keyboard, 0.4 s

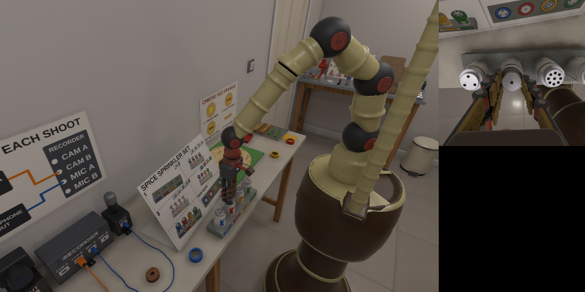R 51 706 710, 0 100 0, 56 0 83, 31. Base. Camera 1695, 1 55 84, 100 -1 0

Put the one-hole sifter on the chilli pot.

> f9 x31
